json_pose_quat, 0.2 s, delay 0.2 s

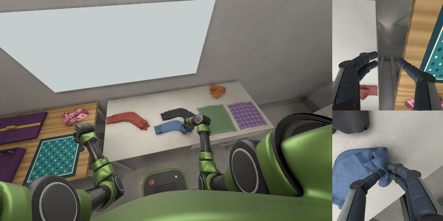R 440 -251 839, 0 0 -100, -71 -70 0, 1, tips 0 -12 146, 12 6 147, -12 6 148. L 440 455 883, 0 0 -100, 3 100 0, 42, tips 0 30 145, 12 -29 147, -12 -29 147. Base. Head -11 57. Camera 101 -13 1701, 53 -10 -84, -19 -98 0
{"right": {"position": [0.440, -0.251, 0.839], "rotation": [0.001, 0.923, -0.385, 0.000], "gripper": 0.001, "thumb": [0.000, -0.012, 0.146], "index": [0.012, 0.006, 0.147], "middle": [-0.012, 0.006, 0.148]}, "left": {"position": [0.440, 0.455, 0.883], "rotation": [0.001, 0.017, 1.000, 0.002], "gripper": 0.042, "thumb": [0.000, 0.030, 0.145], "index": [0.012, -0.029, 0.147], "middle": [-0.012, -0.029, 0.147]}, "base": [0.000, 0.000, 0.000], "head": [-0.188, 0.996]}

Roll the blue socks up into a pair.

{"right": {"position": [0.452, -0.239, 0.863], "rotation": [0.010, 0.923, -0.385, -0.005], "gripper": 0.000, "thumb": [0.000, 0.015, 0.131], "index": [0.012, -0.015, 0.136], "middle": [-0.012, -0.017, 0.135]}, "left": {"position": [0.439, 0.455, 0.882]}}
